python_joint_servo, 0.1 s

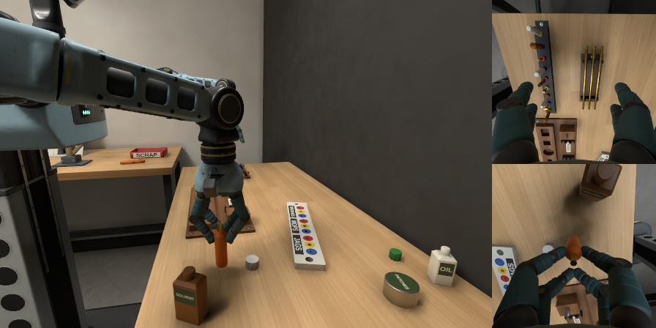R joints 95 71 -106 105 -92 78 46, 450 -344 81, 0 0 -100, -98 20 0, 16, tips 19 -17 130, 19 16 131, -19 5 130, -19 -5 130. L joints 108 53 -113 88 -79 82 32, 522 303 152, 0 0 -100, 100 0 0, 112, tips 19 66 131, 19 -66 131, -19 -66 131, -19 66 131. Torso joints 674. Base. Camera 429 -747 309, 16 96 -25, 99 -17 -1
right.servo_j([1.652, 1.246, -1.850, 1.841, -1.602, 1.363, 0.801])
right.gripper.move(0.016)
right.move_thumb(0.019, -0.017, 0.130)
right.move_index(0.019, 0.016, 0.131)
right.move_middle(-0.019, 0.005, 0.130)
right.move_ring(-0.019, -0.005, 0.130)
left.servo_j([1.891, 0.930, -1.975, 1.541, -1.377, 1.433, 0.565])
left.gripper.move(0.112)
left.move_thumb(0.019, 0.066, 0.131)
left.move_index(0.019, -0.066, 0.131)
left.move_middle(-0.019, -0.066, 0.131)
left.move_ring(-0.019, 0.066, 0.131)
torso.move(0.674)
base.move(0.000, 0.000, 0.000)

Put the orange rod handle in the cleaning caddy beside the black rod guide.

right.servo_j([1.716, 1.220, -1.790, 1.911, -1.553, 1.471, 0.900])
right.gripper.move(0.001)
right.move_thumb(0.019, -0.004, 0.126)
right.move_index(0.019, -0.002, 0.123)
right.move_middle(-0.019, -0.011, 0.121)
right.move_ring(-0.019, 0.011, 0.121)
left.servo_j([1.891, 0.930, -1.975, 1.541, -1.377, 1.433, 0.564])
